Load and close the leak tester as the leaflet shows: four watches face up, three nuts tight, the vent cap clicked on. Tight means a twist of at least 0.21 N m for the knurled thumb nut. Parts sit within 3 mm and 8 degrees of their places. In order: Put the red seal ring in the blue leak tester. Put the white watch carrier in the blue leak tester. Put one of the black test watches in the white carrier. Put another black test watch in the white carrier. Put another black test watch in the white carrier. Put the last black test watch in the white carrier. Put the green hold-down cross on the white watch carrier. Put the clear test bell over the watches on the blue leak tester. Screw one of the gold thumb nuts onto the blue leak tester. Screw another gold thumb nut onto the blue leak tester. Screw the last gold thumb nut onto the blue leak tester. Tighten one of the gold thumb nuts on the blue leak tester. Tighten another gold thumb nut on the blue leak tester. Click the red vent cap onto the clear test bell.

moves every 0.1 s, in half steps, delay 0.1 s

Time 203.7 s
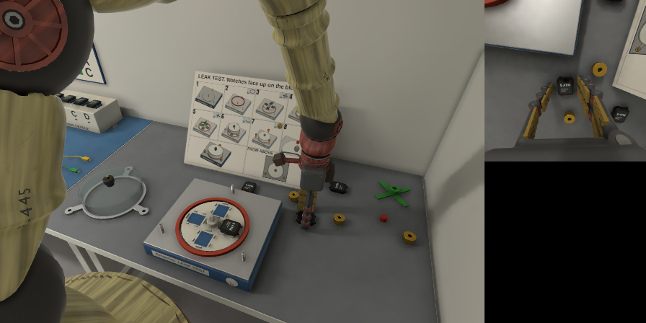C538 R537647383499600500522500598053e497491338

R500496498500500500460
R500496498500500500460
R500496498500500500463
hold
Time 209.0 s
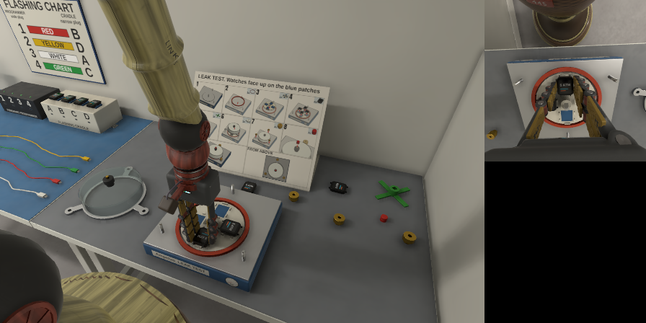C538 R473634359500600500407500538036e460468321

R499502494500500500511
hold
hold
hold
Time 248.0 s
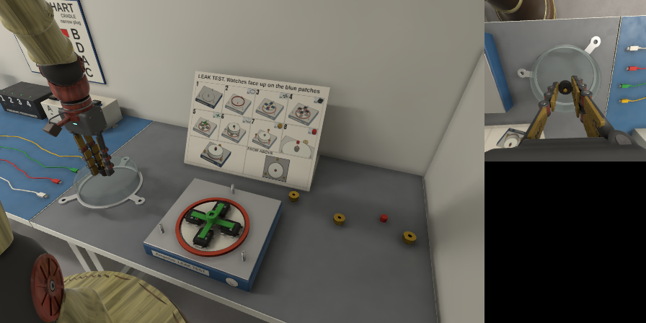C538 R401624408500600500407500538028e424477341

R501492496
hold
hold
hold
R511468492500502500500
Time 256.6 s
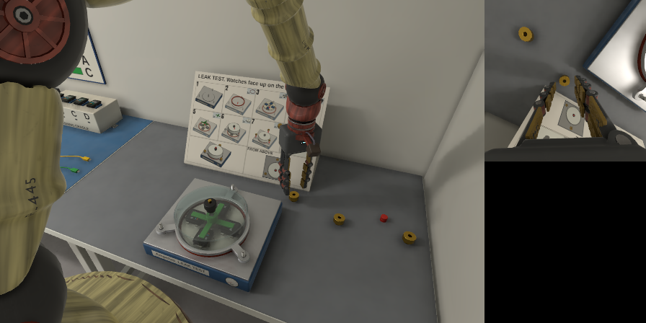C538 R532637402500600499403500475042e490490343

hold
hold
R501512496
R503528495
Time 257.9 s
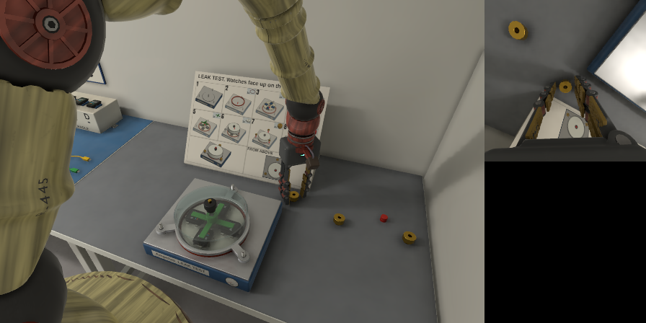C538 R532646402500600499403500475042e493496346

R500496498500500500460
hold
R499496496500500500460
hold
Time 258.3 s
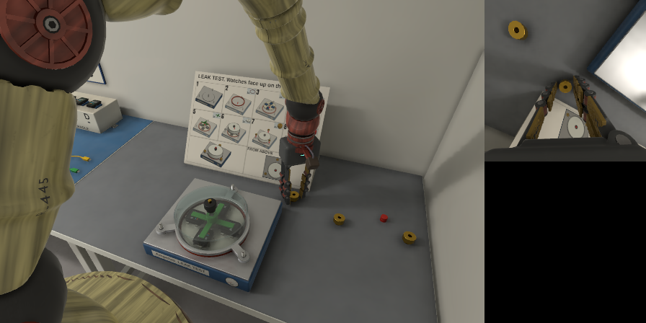C538 R532646402500600499403500475037e493496347

hold
hold
hold
hold
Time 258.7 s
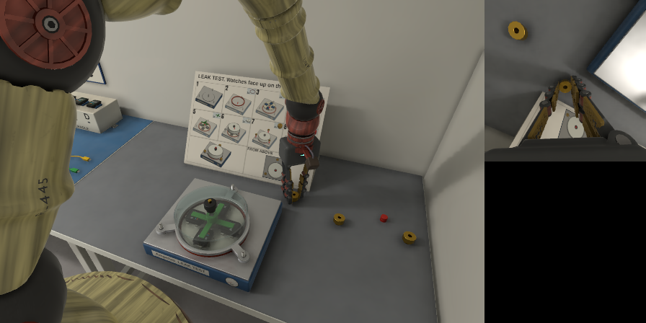C538 R532646402500600499403500475025e493496347

R500488498
R499470496
R499454496
R499448496
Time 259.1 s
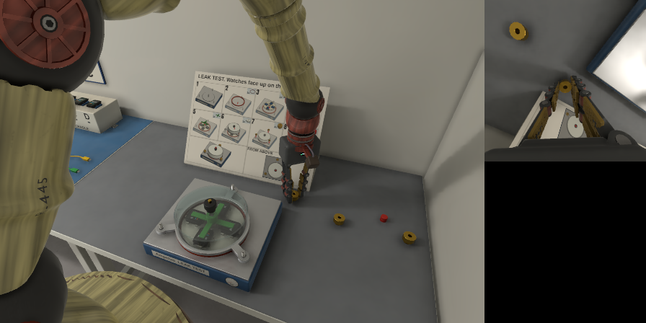C538 R532645402500600499403500475025e492494346

R498460498
R500478500
R500494498
hold
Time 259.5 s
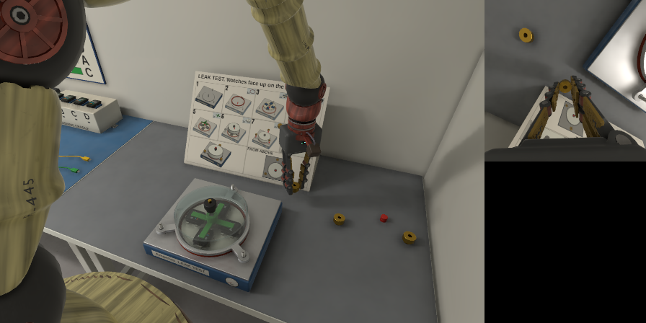C538 R532636402500600499403500475025e490490343

hold
hold
hold
hold
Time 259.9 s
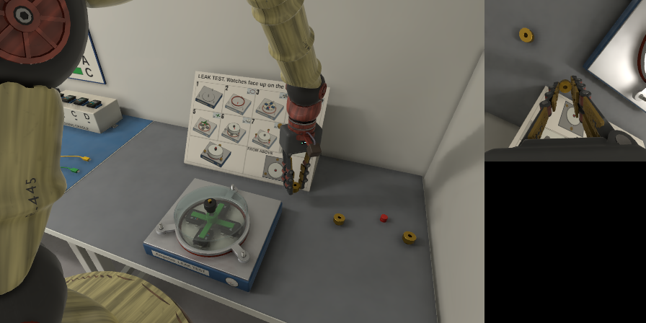C538 R532637402500600499403500475025e491490343

R500496498
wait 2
R487478496500474500500
R471460494500448500500
R455454494500424500500
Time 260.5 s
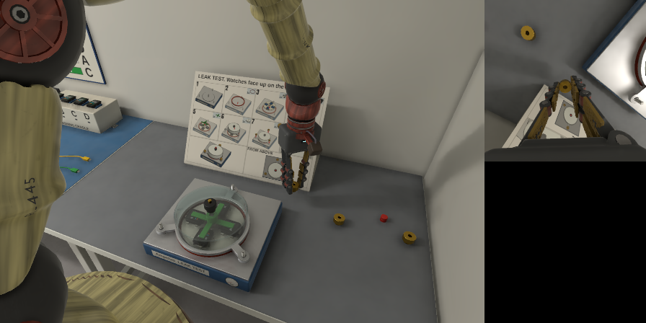C538 R531636402500600499405500470025e490489343

R447464493500412500500
R443474494500406502500
R445476496500406502500
R443476494500406502500
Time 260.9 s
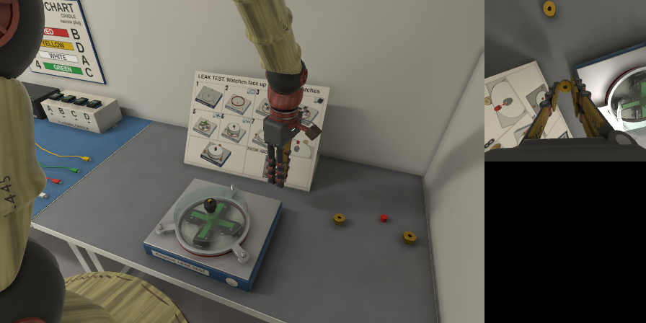C538 R521628401501600500437500422025e483482340

R440474492500406500500
R438474492500406500500
R438476490500406500500
R440480490498406502500
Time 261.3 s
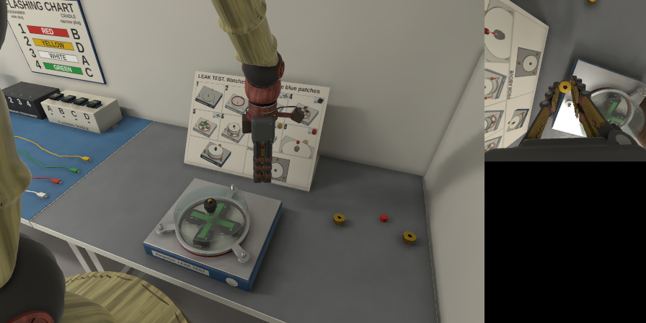C538 R509624400501600500498500400025e475477337

R440480492498404502500
R440482492500404502500
R441486494500410502500
R449498493500432502500
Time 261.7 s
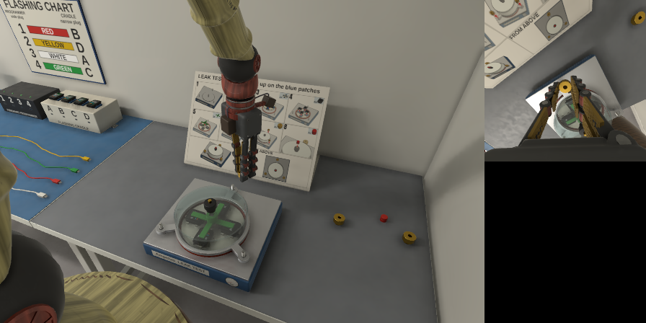C538 R497621399501600500560499420025e469473334

R463510497500458502500
R481510497500480502500
R494502499
hold
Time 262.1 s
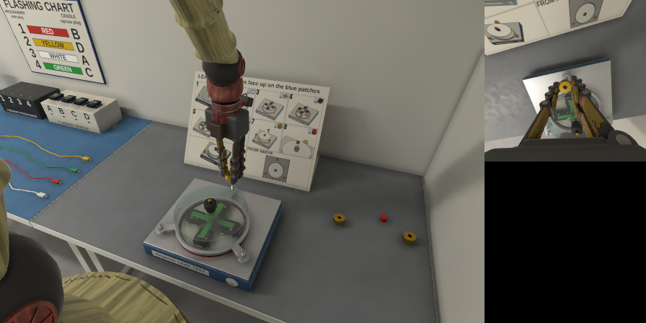C538 R489622399500600500584500446025e465473334

hold
hold
R504506497
R507516495
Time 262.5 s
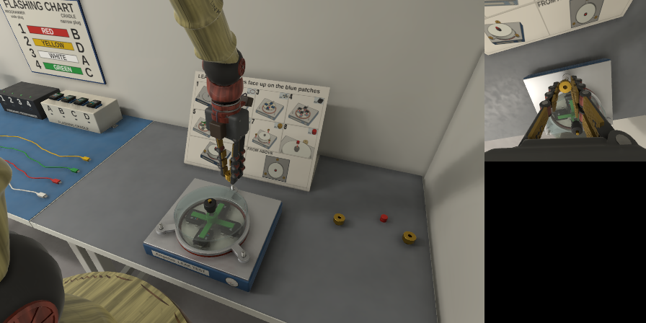C538 R489622399500600500584500446025e465473334

R505526495
R503526495
R502524498
R502522498
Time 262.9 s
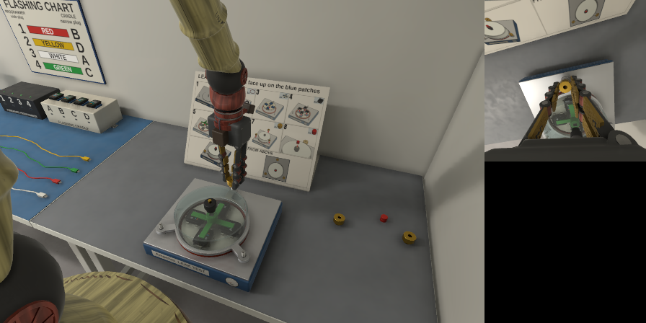C538 R490628399500600500584500446025e467476337

R500512498
hold
R500504498500502500500
hold
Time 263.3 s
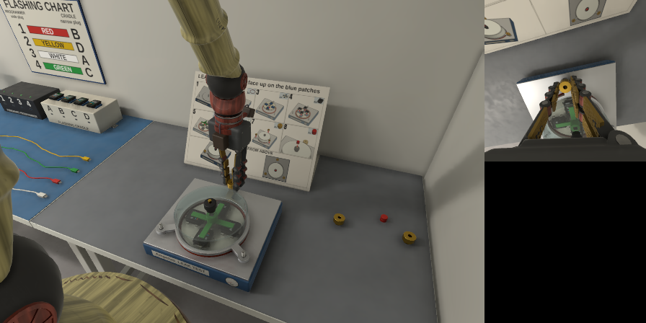C538 R490630399500600500584500446025e467477339

hold
hold
R500504498500546500500
R500504498500592500500
R500504498500618500500
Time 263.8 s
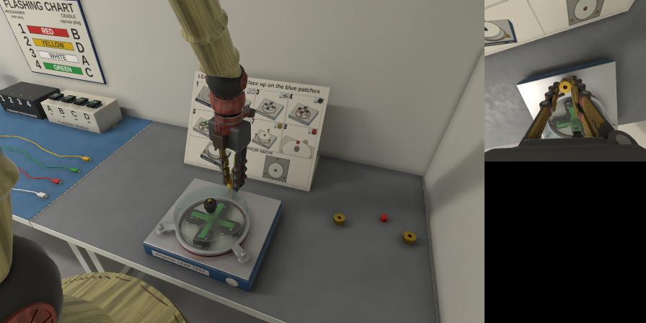C538 R490630399500600500578500438025e467477339

R500504498500622500500
R500504498500622500500
R500504498500622500500
R500502498500622500500
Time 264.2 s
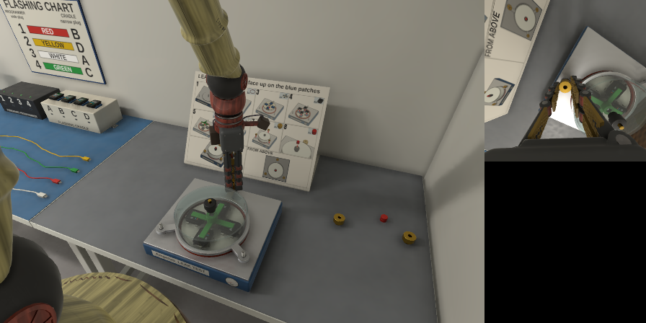C538 R490630399500600500507500400025e467477339

R498502498500622500500
R498502498500620500500
R498502498500620500500
R500502498500622500500
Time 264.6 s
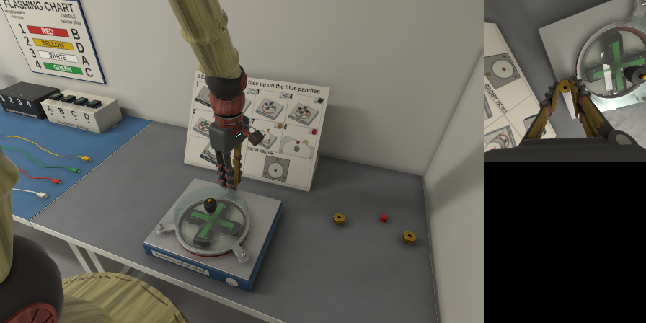C538 R490630399500600500431500428025e467477339

R500502498500622500500
R500502498500622500500
R500502498500622500500
R500502498500622500500
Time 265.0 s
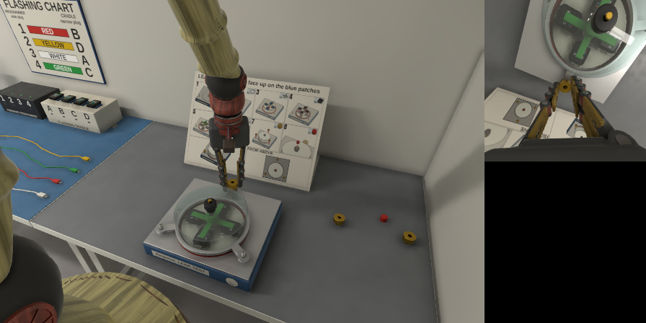C538 R490630398500600499400500503025e467477339

R498502498500622500500
R498502498500620500500
R500502498500620500500
R497502496500622500500
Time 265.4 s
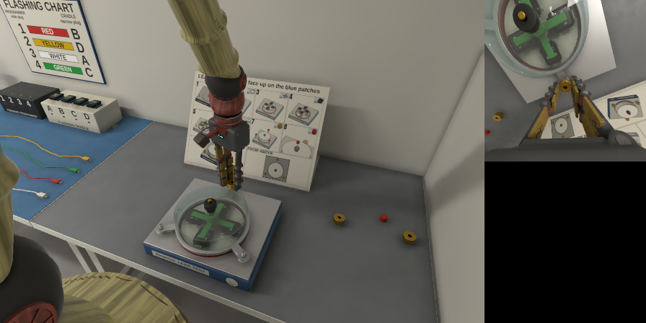C538 R489630399500600500435500576025e467477339

R497502496500622500500
R497502496500622500500
R497502496500622500500
R497502496500622500500
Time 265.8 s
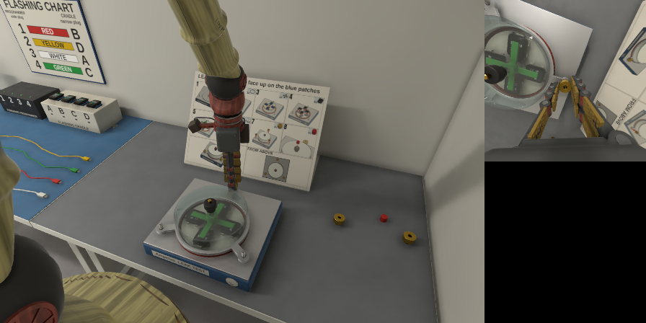C538 R489630399500600500503500600025e467477339

R497502496500620500500
R497502496500620500500
R497502496500622500500
R497502496500622500500
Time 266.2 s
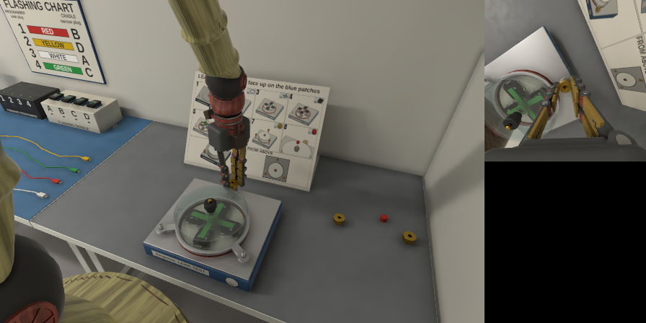C538 R490630399500600500582500557025e467477339

R497504496500614500515
R497504496500576500507
hold
hold
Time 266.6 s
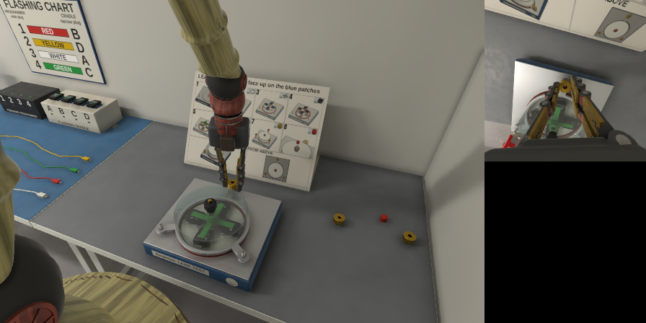C538 R490630399500600500599500488025e467477339

hold
R502494498
R501494496500494500500
R501494496500454500500
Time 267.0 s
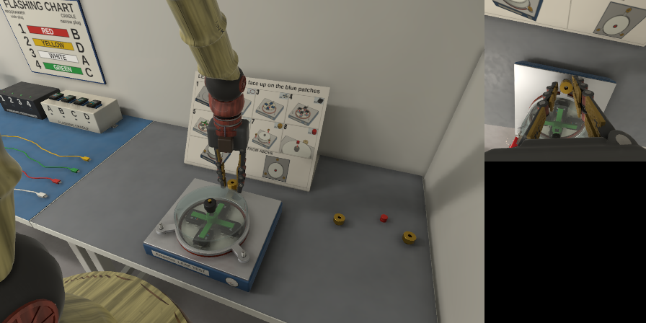C538 R489631399500600500599500485032e467478339

R500496498500410500500
R500496498502386500500
R500496498500382500500
R501496496500380500500
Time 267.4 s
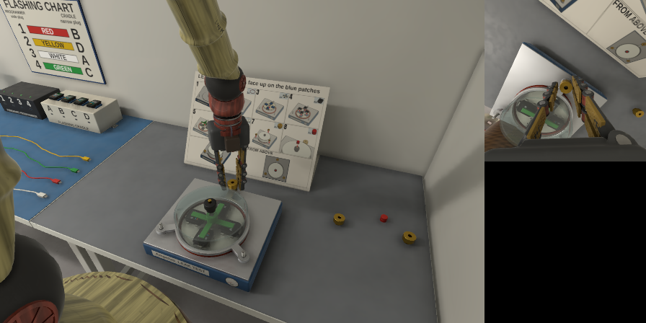C538 R489631399500600500594500535032e467477339

R502496498500380502500
R502496498500380502500
R500496498500380500500
R500496498500380500500
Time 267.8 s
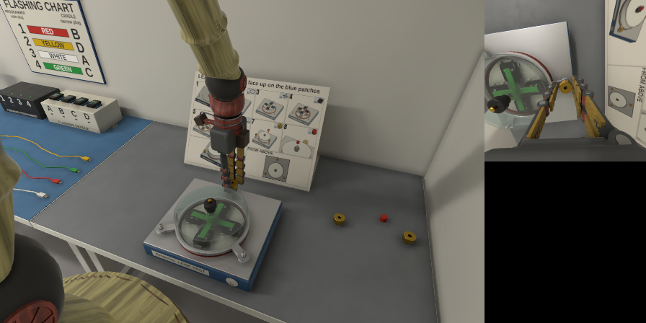C538 R489630399499600500547500589032e467477339

R499496496500380500500
R501496496500380500500
R501496496500380500500
R502496498500380500500
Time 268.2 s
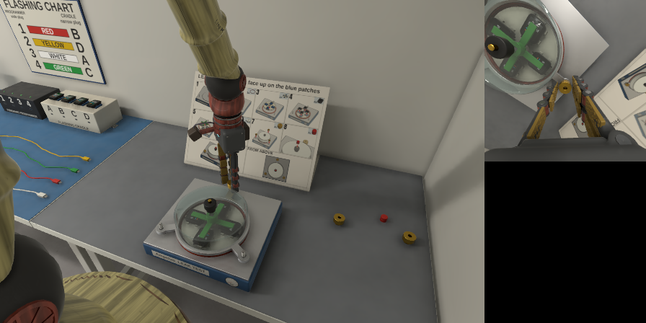C538 R489630398500600500455500590032e467477339

R502496500500380500500
R502496498500380500500
R500494498500380500500
R500496498500380500500
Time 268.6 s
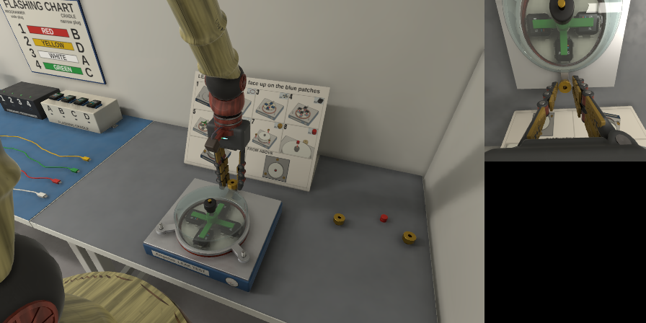C538 R489630399500600499404500527032e467477339

R500496498500380500500
R500498498500380502500
R502496498500380502500
R502496498500382500500
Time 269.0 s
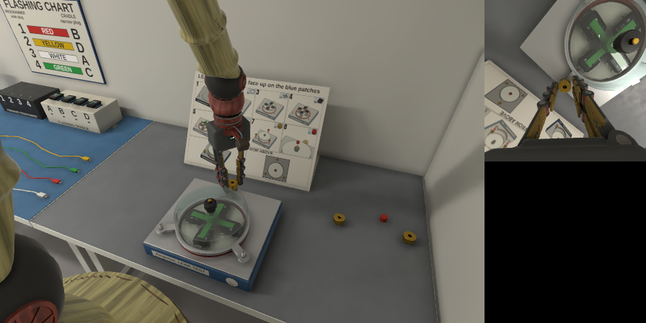C538 R489630399500600499411500455032e467477339

R499496496502382500500
R497496496502380500500
R499496496500380500500
R502496498500380500500
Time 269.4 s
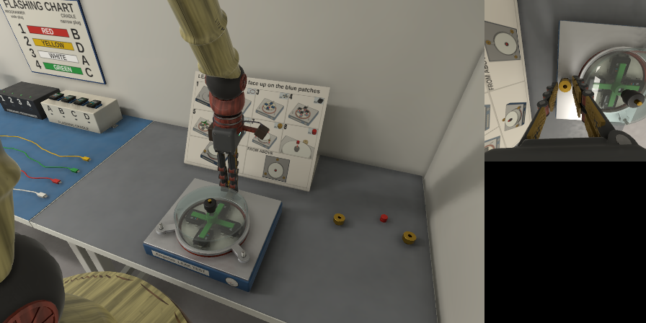C538 R489630399500600500483500401032e467477338

R502496498500380500500
R502496498500380500500
R499496496500388500500
R499496496500426500500
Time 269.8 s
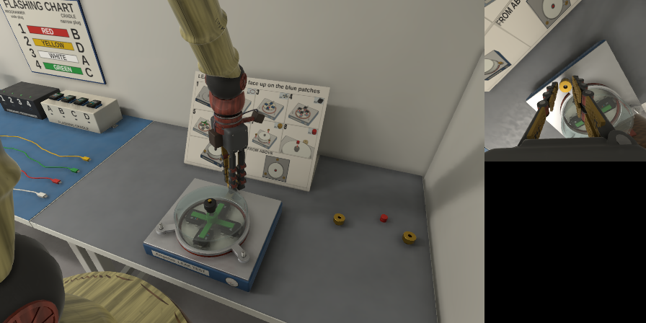C538 R490630399500600500562500421032e467477338

hold
hold
R500498498500500500468
hold
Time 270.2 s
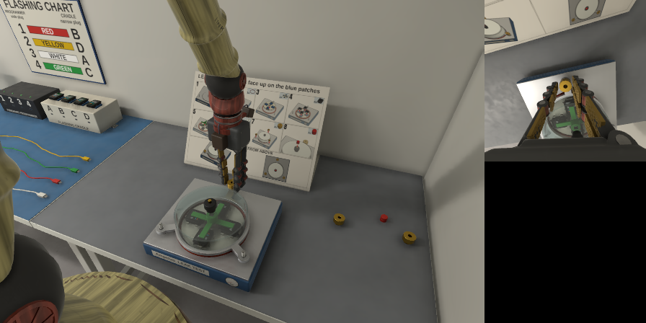C538 R490630399501600500584499446032e467477338

hold
hold
hold
hold
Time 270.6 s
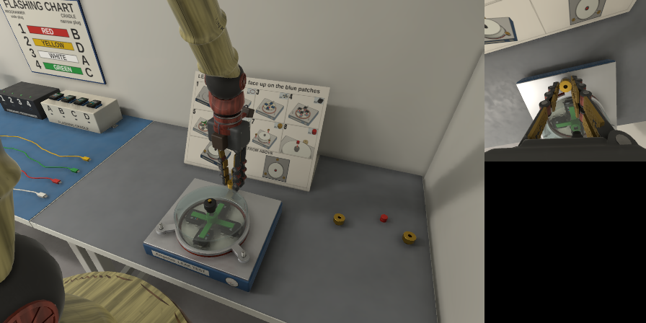C538 R489630399501600500584499446026e467477339

hold
hold
hold
hold
R500496498502546500500
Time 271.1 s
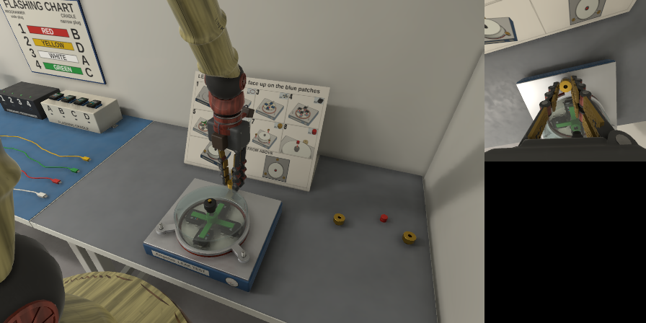C538 R489630399501600500584499446025e467477339

R498494498502594500500
R498494498500618500500
R498494498500620502500
R498494498500620500500
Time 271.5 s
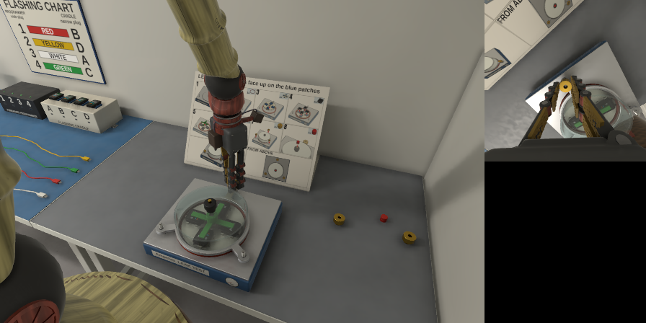C538 R490630399501600500547499412025e467477338

R498494498500620500500
R500494498500620500500
R500496500500620502500
R500494500500620500500
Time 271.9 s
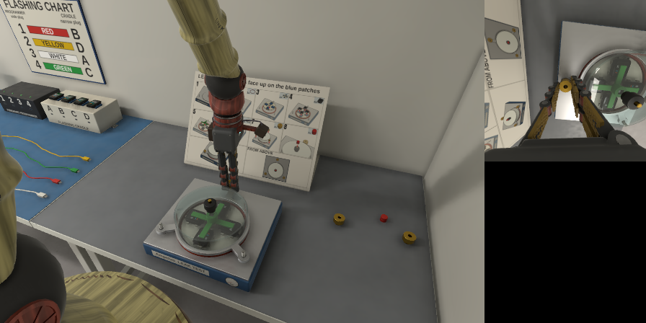C538 R490630399501600499466500406025e467477339

R500494500502620500500
R500494498502620500500
R500494498502620500500
R502494498502620500500
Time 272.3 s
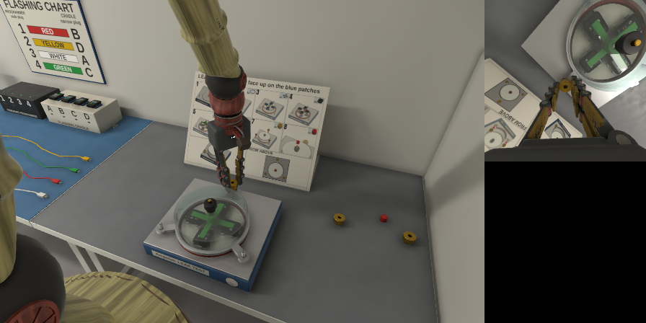C538 R490630399500600499407500462025e467477339

R502496498502620500500
R502496498500620500500
R501496496500620500500
R501496496500620500500
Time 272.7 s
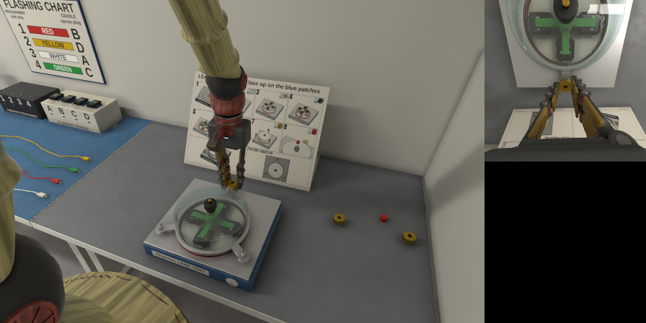C538 R490630399500600499410500544025e467477339

R501496496502620500500
R499496496500620500500
R499496496500620500500
R499496496500620500500
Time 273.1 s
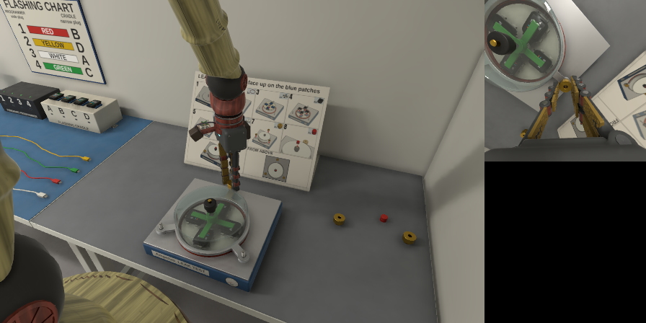C538 R490630399499600500472500596025e467477338

R499496496500620500500
R497496494500620500500
R497496494500620500500
R497496494500620500500
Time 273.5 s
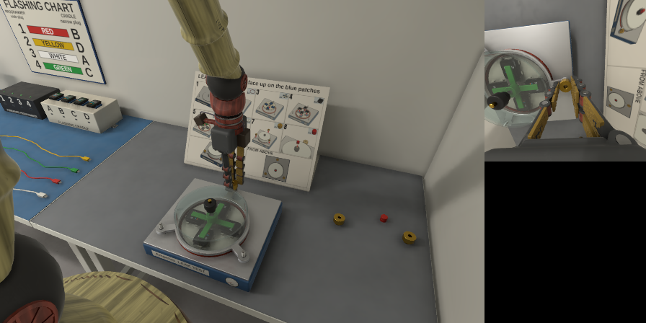C538 R490630399499600500553500585025e467477338

R497496494500620500500
R497496496500620500500
R497498496500612500514
R497498496500574500507
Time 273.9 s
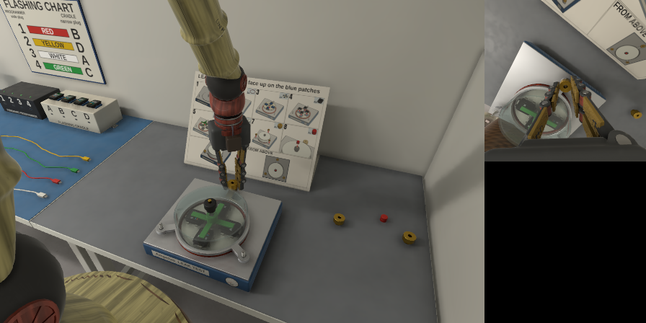C538 R490630399500600501596500528025e467477338

hold
R497496496500506500500
hold
hold
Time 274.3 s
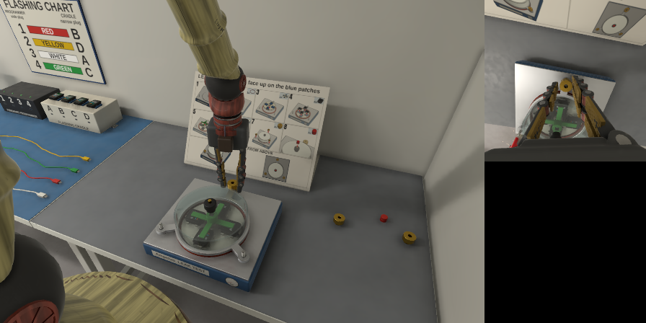C538 R489630398500600501599500485033e467477338

R502498498500492500500
R502498500500452500500
R502496500500410500500
R502496498500386500500
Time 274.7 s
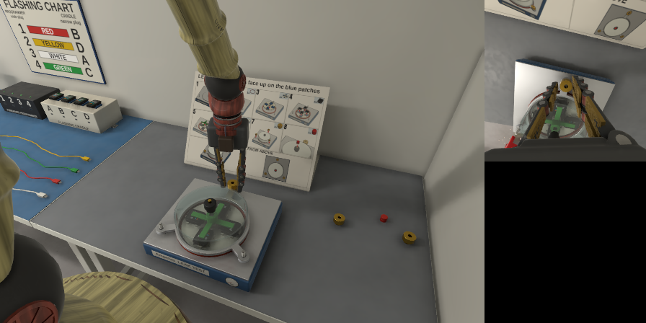C538 R489630399500600501600500496032e467477338

R502496498500380500500
R502496498500380500500
R502496498500380500500
R501496496500380500500
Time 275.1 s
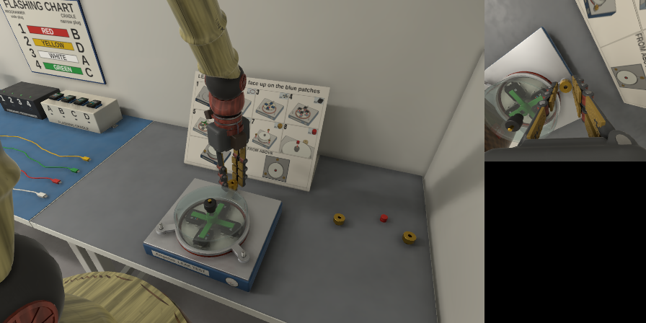C538 R489630399500600500578500562032e467477339

R499498496500380500500
R499498496500380500500
R499498496500380500500
R502496498500380502500
